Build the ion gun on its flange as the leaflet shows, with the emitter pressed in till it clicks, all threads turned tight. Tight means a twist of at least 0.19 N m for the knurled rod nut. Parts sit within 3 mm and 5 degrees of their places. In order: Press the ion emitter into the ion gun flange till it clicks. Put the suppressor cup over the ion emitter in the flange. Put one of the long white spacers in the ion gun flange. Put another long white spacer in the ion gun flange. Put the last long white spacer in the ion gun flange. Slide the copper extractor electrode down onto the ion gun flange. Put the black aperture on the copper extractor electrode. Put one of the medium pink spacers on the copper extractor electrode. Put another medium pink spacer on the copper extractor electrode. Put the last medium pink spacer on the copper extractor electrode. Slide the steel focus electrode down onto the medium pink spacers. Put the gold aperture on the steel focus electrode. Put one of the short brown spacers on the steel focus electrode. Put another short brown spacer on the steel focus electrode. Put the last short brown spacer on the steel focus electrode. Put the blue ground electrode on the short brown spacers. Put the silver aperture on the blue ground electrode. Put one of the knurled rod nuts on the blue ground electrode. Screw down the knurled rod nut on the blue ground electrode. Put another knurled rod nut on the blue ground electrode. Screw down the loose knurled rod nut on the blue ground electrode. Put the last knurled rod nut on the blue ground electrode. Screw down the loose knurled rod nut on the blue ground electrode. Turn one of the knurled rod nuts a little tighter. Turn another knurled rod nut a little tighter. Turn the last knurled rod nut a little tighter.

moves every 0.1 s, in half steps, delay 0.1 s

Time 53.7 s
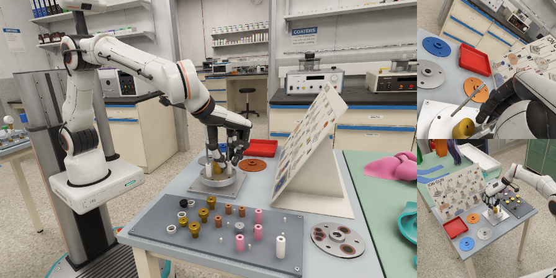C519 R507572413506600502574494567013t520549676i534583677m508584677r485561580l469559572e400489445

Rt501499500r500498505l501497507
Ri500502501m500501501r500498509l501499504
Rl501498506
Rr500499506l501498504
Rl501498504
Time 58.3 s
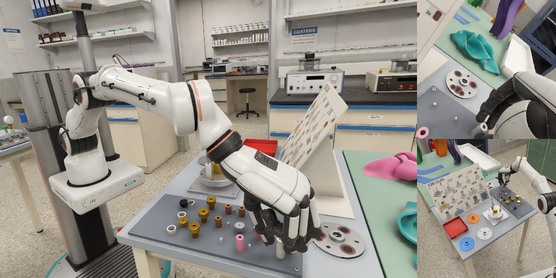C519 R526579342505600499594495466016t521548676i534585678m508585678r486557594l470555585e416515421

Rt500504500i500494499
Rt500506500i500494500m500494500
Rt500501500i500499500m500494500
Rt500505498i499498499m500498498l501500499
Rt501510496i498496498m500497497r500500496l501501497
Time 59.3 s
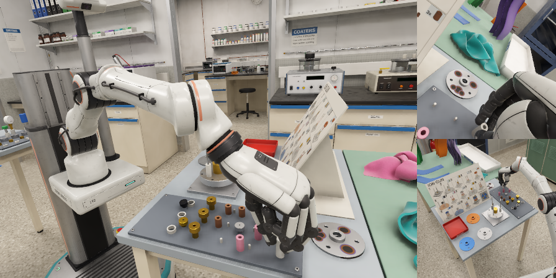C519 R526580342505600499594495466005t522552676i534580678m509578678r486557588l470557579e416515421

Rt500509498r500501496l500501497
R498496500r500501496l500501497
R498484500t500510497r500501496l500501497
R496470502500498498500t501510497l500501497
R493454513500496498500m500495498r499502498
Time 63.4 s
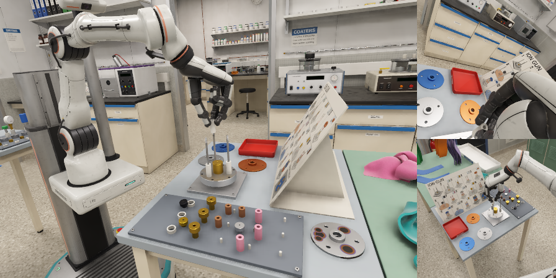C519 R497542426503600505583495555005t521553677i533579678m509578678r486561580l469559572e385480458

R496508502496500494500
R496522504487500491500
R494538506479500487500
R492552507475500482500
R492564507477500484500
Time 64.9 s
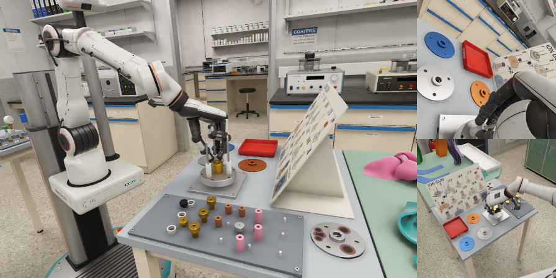C519 R497571426518597484583494556005t521553677i533579678m509579678r486561580l469559572e377477464

R498500500t502508498i499495498m500496498
R498502500t501503499i500498499m500499499
Rt500499500i500501500m500501500
Rt500499500i500502500m500501500
Rt500498500i499502500m500502500
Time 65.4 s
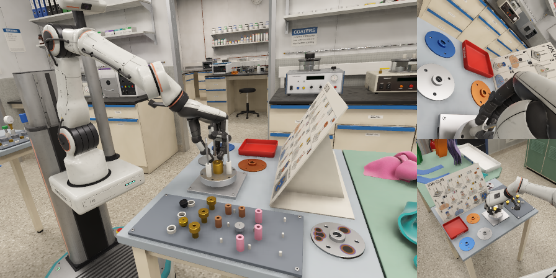C519 R497572426518597484583494556008t521551677i534580678m509580679r486561580l469559572e377477464

Rt500498500i500502500m500502500
Rt500496500i500505500m500506500r500499502l500499502
Rt501498500m500504500r500500505
Rm500502499r500499506l501497507
Rr500499504l501499504
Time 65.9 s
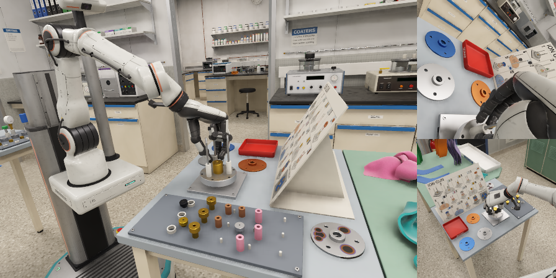C519 R497572426518597484583494556017t521548677i534585678m509586679r486561583l469558574e377477464

Rr500496506l502497505
Rr500497505l501498504
Rr500498505l501498504
Rr500500503
Rr500500503l500501502
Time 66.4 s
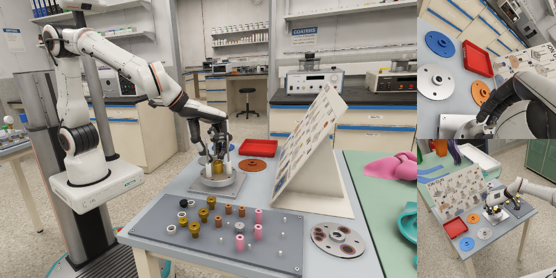C519 R497572426518597484583494556017t521548677i534586678m509585678r486557592l470554583e377477464

R498492500
R498482500l500501502
R498462500
R498436500
R498418500
R498416500
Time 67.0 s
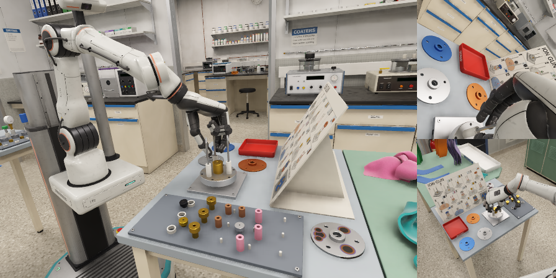C519 R497564426518597484583494556017t521548677i534586678m509585678r486557594l470555585e375477466

R498426500500500500500
R498448498
R498472498
hold
R498496500
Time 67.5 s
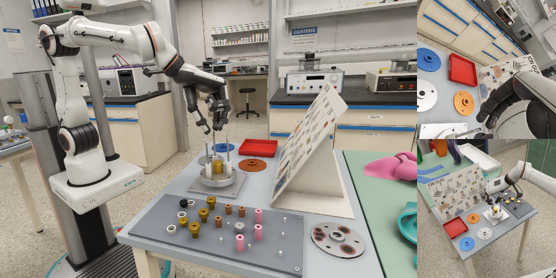C519 R497547426518597484583494556017t521548677i534586678m509585678r486557594l470555585e373477467

R498498500
hold
Rt500499500i500502500
Rt499487503i499516504m499493495
Rt499465503i498537504m498476468
Rt500450500i494548500m499477446
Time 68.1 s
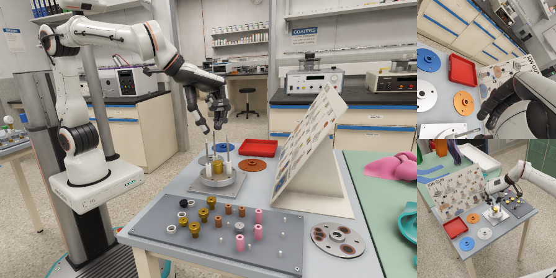C519 R497547426518597484583494556027t521540679i533597681m508580673r486557594l470555585e373477467

Rt501453496i490543495m501489447
Rt501470495i492526494m502501463
Ri494511497m501501482
hold
hold
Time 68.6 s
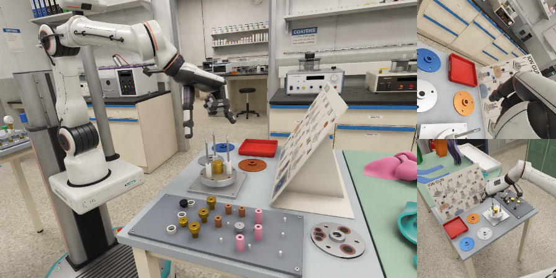C519 R497547426518597484583494556099t521485675i522648676m509562606r486557594l470555585e373477467

R513502507502500502500t500510501i500496501
R527504516504500504500t500516501i500491501
R542508525506500506500t500516501i500488501
R552508528510500505500t500513500i500489499
R556512532510500505500t500513500i500490499
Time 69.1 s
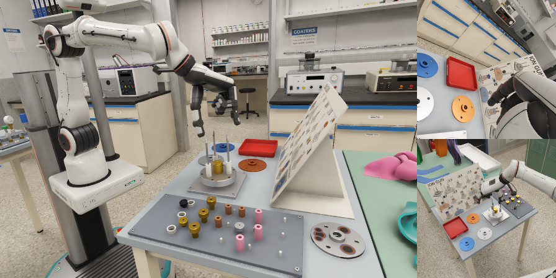C519 R504549431514598488583495556076t522501676i522635678m509561605r486557594l470555585e378477465

R556514532510500505500t500514500i500488500
R557516534510500505500t500503500i500486500
R559524540510500503500t505503501i500486499
R546538529506500502500i500488492
R531548520506500502500i501488483
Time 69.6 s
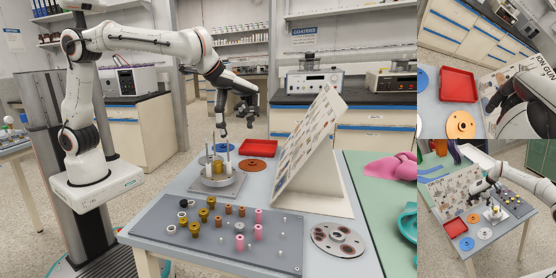C519 R519555440507600496583496556061t521505677i522614677m509561605r486557594l470555585e394482459

R523558512506502500500t500499500i502489481
R519562511506502500500i502490488
R515564509504500500500t500506500i499501503l500500499
R515564509502500500500t500503500i500500499l501500500
R515564509502500500500t500507500i500499497
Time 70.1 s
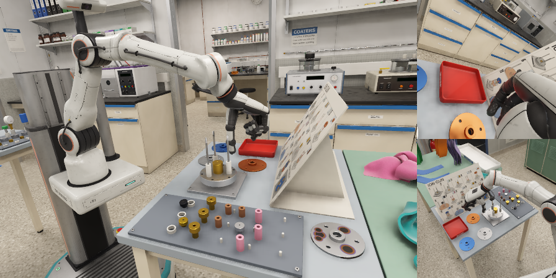C519 R526572443505600501583496556055t522505677i523601661m509561605r486557594l470555584e403487457

R515560509504500500500t500511500i501498496
R513550509t500514499i500497499
R508534505t500514492
R502516504500500500500t501515483i500498500
Rt502514480
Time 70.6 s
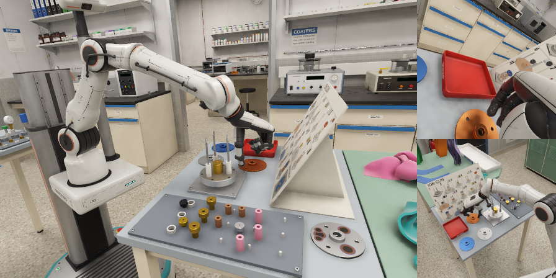C519 R530585446503600503583495555034t522524672i524597656m509561605r486557594l470555585e410491455

R498498500t501510486
Rt499498503i501497499r500500499l500500499
Rt499495503i500499500r499500500l499500500
Rt500500497i500501500l499500500
Rt501504494r500500501l500500501
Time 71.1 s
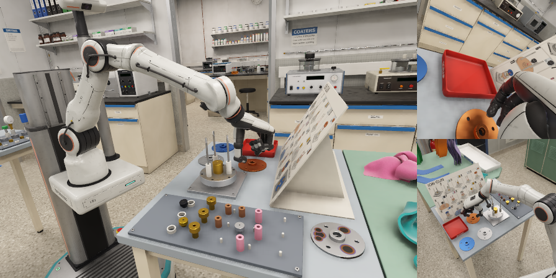C519 R530586446503600503583496555026t523531660i524595656m509561605r486557593l469555584e411492455

Ri500501500l501500500
Rt501503499
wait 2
R496510500
R496524500
R498530500
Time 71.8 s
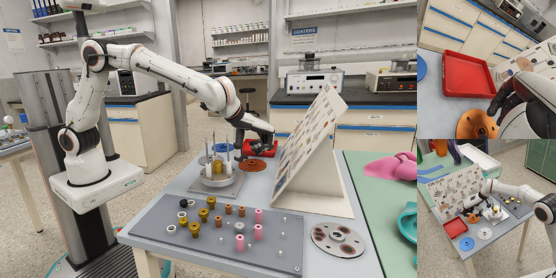C519 R530586446503600503583496555021t524537654i524597656m509561605r486557594l470555585e411492455

R498524498
R496512500
R496502500
hold
hold
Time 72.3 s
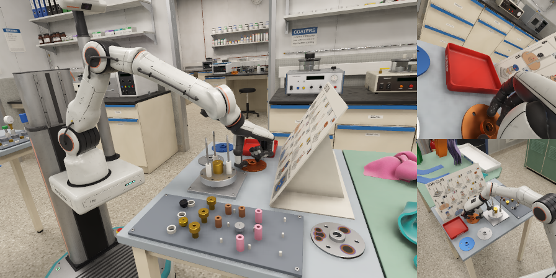C519 R530592446503600503583496555021t524537654i524597656m509561605r486557594l470555585e412493454

Rt500503500i500495500
hold
Ri500495500
Rt500503500i500495500
hold
Ri500495500
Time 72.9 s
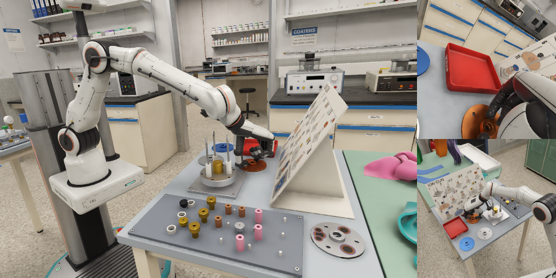C519 R530592446503600503583496555014t524541654i525590656m509561605r486557594l470555585e412493454

Rt500503501i500495501
hold
Rt500502500i500497499r500500499
Rt501509496i502491495m500501497r500501496l500501497
Rt502516493i503484491m500500495r500500496l501500496
Rt502519492i503482490r500500496l501501496
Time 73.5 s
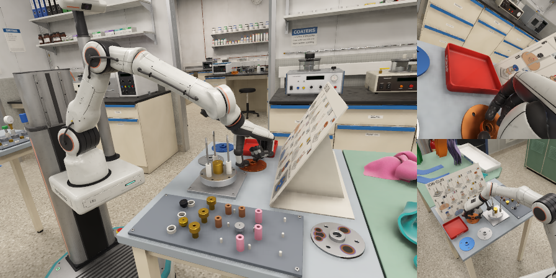C519 R530592446504600503583495555011t524543654i525587657m509562603r486557592l470556583e412493455

Rt503521491i504480489m500500495r500500496l501501496
Rm500500496r500500496
Rm500500496r500501496l500501497
Rt502520491m500500496r500501496l500501497
Rm500500496r500501496l500501497
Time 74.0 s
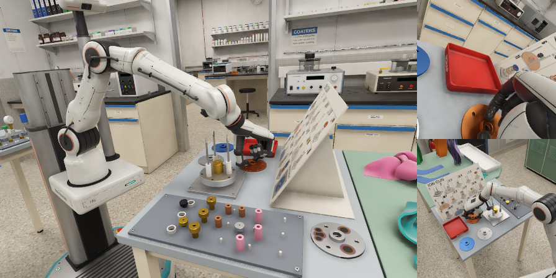C519 R530592446503600503583496555010t524543655i526587657m509561596r486558585l470557577e412493454

R496498500m500500496r499501496l500501497
R498490500m500501496l500501497
R496472496500502498500r499502498
R492448495500504498500
R485432489500506500500i503480490m500502499r500502498
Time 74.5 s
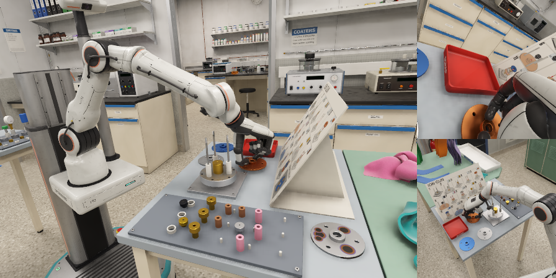C519 R530588445504600503584495555011t524543655i526587657m509563590r485559581l469559573e412492455

R481420481500510500500
R476416478500512500500
R472416476500514500500
R472418476500514500500
R472418478500512500500
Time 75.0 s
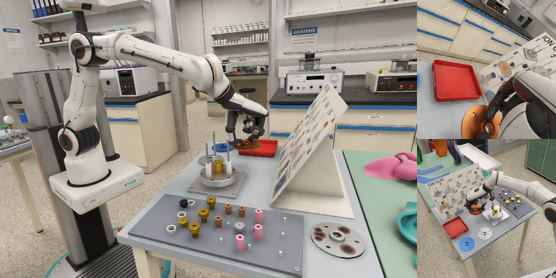C519 R524568440505600503589495545011t524543655i526586657m509564589r486561579l469559572e401486457

R470420474500514502500
R466428468500518502500
R461440465500520500500
R457454463500522500500
R451472455498526502500
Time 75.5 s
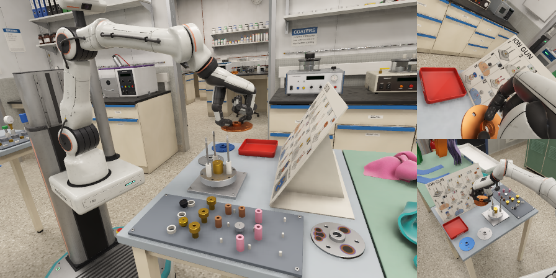C519 R515550432505600502595494530011t524543655i526586657m509564589r486561579l469559572e390481460

R444484450498528502500
R444492450500528500500
R451494457500526500500
R464496470498518502500t503521490i503481489
R477496482498512502500
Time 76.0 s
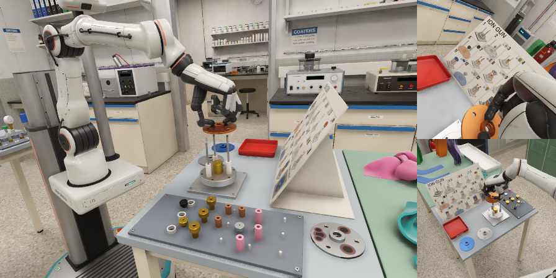C519 R502547420505600502600494505011t524543655i526586657m509564589r486561579l469559572e378477464

R487496489
hold
hold
hold
hold
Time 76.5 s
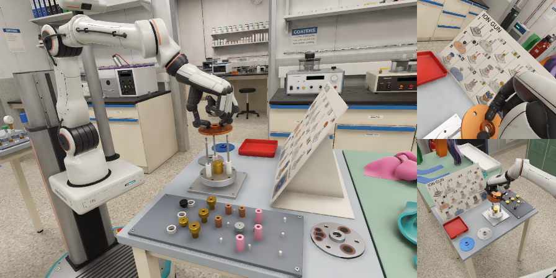C519 R500547417505600501600495501011t525543655i525586657m509564589r486561579l469559572e376477465

R496502500498500502500
R496508502498500504500
R498510502498500504500
R498510502498500504500
R498506500
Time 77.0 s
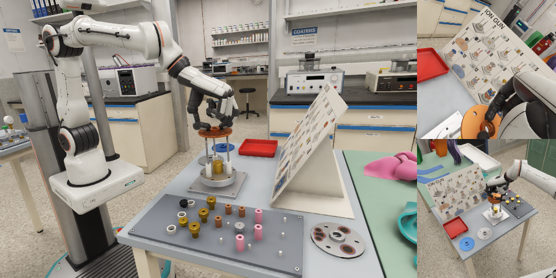C519 R500550418502600500600498501011t525543655i525586657m509564589r486561579l469559572e377477465

R498504500
hold
hold
R496500500t501516493i503485493
Rt500506498i501495498
